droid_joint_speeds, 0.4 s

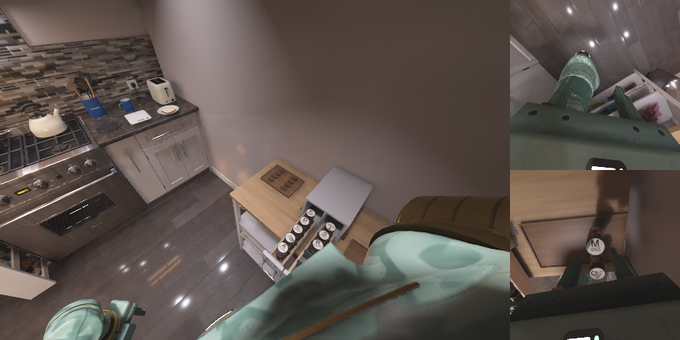R joints -48 16 68 85 80 -98 30, -103 -618 1023, 0 2 -100, -92 -38 0, 51. L joints -8 24 -20 115 61 -121 124, 271 235 1018, 0 0 -100, 82 -57 1, 71. Torso joints 620. Base. Head -31 45. Camera 82 -43 1661, 61 -37 -70, -52 -85 0

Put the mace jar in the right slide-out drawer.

[0.01, 0.02, -0.01, -0.05, -0.02, 0.01, -0.02, 0.53, 0.00, 0.00, 0.00, 0.00, 0.00, 0.00, 0.00, 0.36, 0.000, 0.000, 0.000, 0.000, 0.00, 0.00]
